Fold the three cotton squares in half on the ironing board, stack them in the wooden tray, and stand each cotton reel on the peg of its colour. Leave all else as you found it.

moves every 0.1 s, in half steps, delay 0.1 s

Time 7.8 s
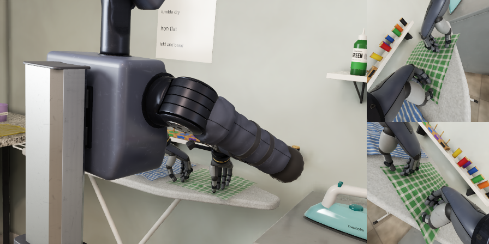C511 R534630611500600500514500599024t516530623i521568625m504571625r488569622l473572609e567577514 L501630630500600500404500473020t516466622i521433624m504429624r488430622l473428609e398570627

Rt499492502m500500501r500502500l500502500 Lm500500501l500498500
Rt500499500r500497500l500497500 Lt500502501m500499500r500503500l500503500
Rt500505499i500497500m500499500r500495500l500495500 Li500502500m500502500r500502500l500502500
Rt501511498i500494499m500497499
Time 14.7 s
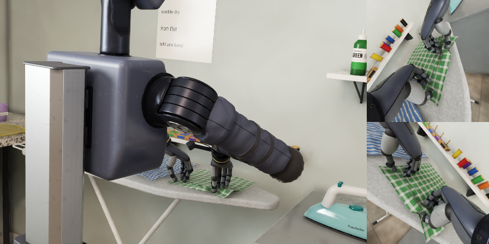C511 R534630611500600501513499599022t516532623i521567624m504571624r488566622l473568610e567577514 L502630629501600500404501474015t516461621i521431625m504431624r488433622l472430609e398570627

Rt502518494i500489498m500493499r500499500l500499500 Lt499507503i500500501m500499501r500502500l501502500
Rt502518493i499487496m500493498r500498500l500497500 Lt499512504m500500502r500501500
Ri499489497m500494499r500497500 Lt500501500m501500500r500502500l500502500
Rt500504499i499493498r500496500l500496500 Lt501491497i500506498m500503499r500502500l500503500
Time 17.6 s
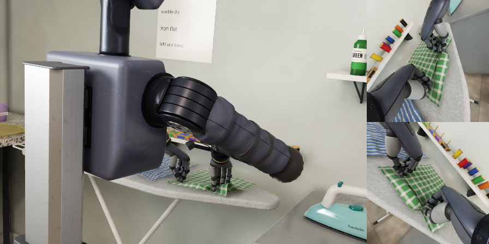C511 R533630611500600501513499599000t514545621i518559625m504557624r488554621l472556609e567577514 L502630629501600500404501474000t515449621i520442626m504449624r488449622l472447609e399570627

Rm501491496l501499500 Lt500499500i500505498m500501499r500501500l500501500
Rt505532480i499477490 Lt502483492i499513496m501505497
Lt504467481i499523490m501511494r500501500
Rm501490496 Lt505462477i498527488m501513493l500501500
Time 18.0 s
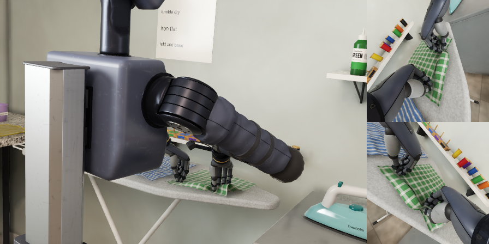C511 R534630611500600501513499599000t517545622i521559625m504557624r488554621l473555609e567577514 L502630629500600500404500474000t516451623i521442626m504450625r488452622l472451609e398570627

R501502503500500500500r500499500 L501502503500500500500
hold
Rt504533480i498476490m500490495 Lm501510495
R501502498l500499500
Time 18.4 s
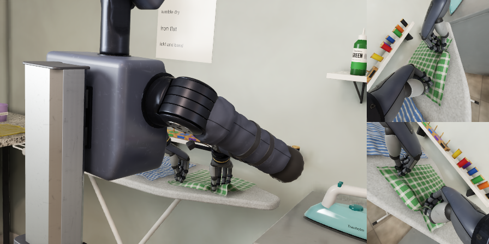C511 R534630611500600501513499599000t517545622i521559625m505557625r488553621l473555609e567577514 L502630630501600500404501473000t515445622i523443626m504454624r488453622l472451609e398570627

hold
Rr500499500
Rm500489495 Lt507473481i496524488
L500500500t507474482
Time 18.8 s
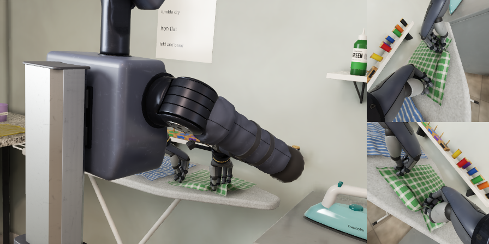C511 R534630611500600501513499599000t516547621i524558626m504557625r488552621l473554609e567577514 L502630630501600500404501474000t514439619i523447625m504459621r488453622l472452609e398570627

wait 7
R501504498 L500502500
R499506497 L498504499
R501508496497500501500 L498506499
L498506499499500502500
R501510496 L498508499
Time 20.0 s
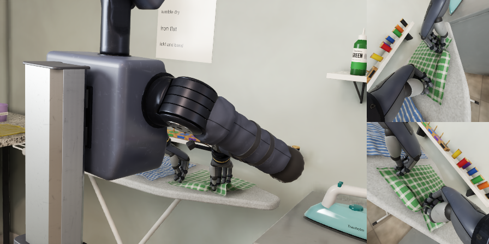C511 R534630611500600501513499599000t516547621i524558626m503557625r488552621l473554609e567577514 L502630629501600500404501474000t514439619i522447625m504459621r488453622l472452609e398570627

hold
hold
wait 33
R499506497 L498486499
R499502497 L498468499t506480487i497519492m500503499r500499500l500499500
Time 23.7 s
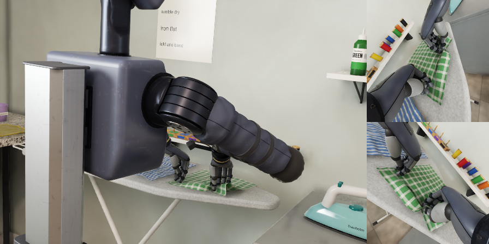C511 R534630611500600501513499599000t516548621i524558626m503557625r488552621l473554609e567577514 L502630629500600500404500473000t514439619i522447625m504459621r488453622l472452609e398570627

L502466501t503500499i498508497m499493502r500494500l500495500
R501502498498500499500t505531480 L501480498t502515504i499503499m499491503
Lt503522505i499494500m500482504r499490500l500491500
R501502498 L501496498t501520505i500499501m499488504r500496500l500495500
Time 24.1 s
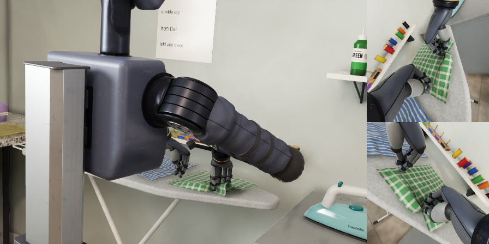C511 R534630611500600500513500599000t516548621i524558626m503557625r488552621l473554609e567577514 L502624629500600500404500474000t514442619i522447625m504459620r488448622l472447609e398568628

L501498498500498500500t500526505i501492501m499485504r500492500l501493500
R501502498500498500500 L504498498501496498500t499522506i501496502m498483507r500498500l500497500
L502500497501496498500t499526506i501490502m497478508r500494500l500493500
R501502498500498500500 L502500497500496500500t498523506i501493502m498482508r500498500l500497500
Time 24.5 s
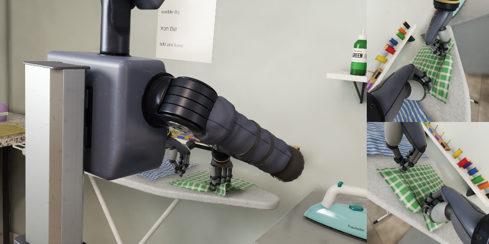C511 R534630611500600500513500599000t516548621i524558626m503557625r488552621l473554609e568577514 L502624629500600500404500472000t515446617i523445625m505458617r487441622l473440609e398568628

R501502498498498499500 L501500498500494500500t498515502i499494500m500488503r500495500l500495500
R500502500498498499500 L501500498501494498500t500506500
R500502500500496500500 L501500496501494498500t501504500i498496499m501495500r500496500l500496500
Lt501503501i499497499m500497500r500496500l500496500
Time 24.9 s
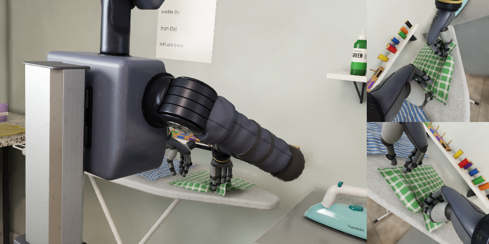C511 R534630611500600500511500599000t516548621i524558626m503557625r488552621l473554609e568576514 L502624629501600500405501468020t513471623i523436627m503436625r487436622l472434609e398569627

R500502500500498500500 L501500496500494500500t501503501i499497499m500497500
R500502500500496500500 L501500498501494498500t500504501i500497500m500497500r500496500l500496500
L501500498501494498500t501502501i499498499
R500502500499498502500 L501500498501494498500t501503501i499497500m501497500r500497500l500497500
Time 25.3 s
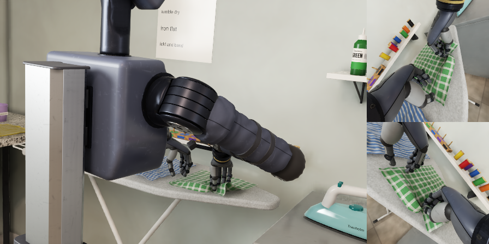C511 R534630611500600500508500600000t516548621i524558626m503557625r488552621l473554609e568576514 L502624628502600501407503464029t514475624i522432626m503432625r487431622l472429609e398570627

R500502500499496502500 L501500496501494498500
R498502499500496500500 L499500497501494498500t500503500i500497500m500497500r500497500l500497500
L501500498500494500500
R498502499500498500500 L501500498500494500500t500503500i500497500m500497500r500497500l500497500
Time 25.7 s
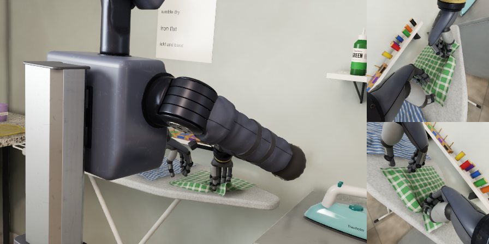C511 R534630611500600500506500600000t516548621i524558626m503557625r488552621l473554609e568576514 L502624627503600502408504460034t515477625i521429626m504429625r487428622l472427609e398571626

R500502500500496500500 L501500498501494498500
L499500497t500503500i500497500m500497500r500497500l500497500
R498502499500498500500 L499500497500496500500
L500500500500496500500t500503500i500497500m500497500r500497500l500497500
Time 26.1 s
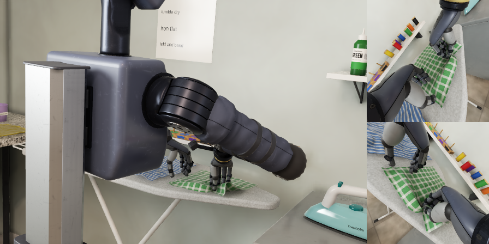C511 R534630611500600500504500600000t516548621i524558626m503557625r488552621l473554609e569576514 L502624627504600502410504457040t515480625i521426626m504426625r487425622l472423609e398572626

R500502500500498500500 L501500498
L499500497500498500500t500503500i500497500m500497500r500498500l500497500
L498504499
L500512500m500499500
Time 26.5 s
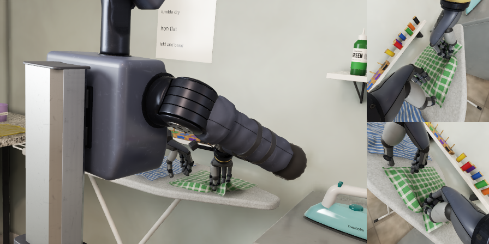C511 R534630611500600500503500600000t516548621i524558626m503557625r488552621l473554609e569575514 L502624627504600502411505455046t515483624i521423626m504423625r487422622l472420609e399572626

L500532500
L500546500
L500532500
hold
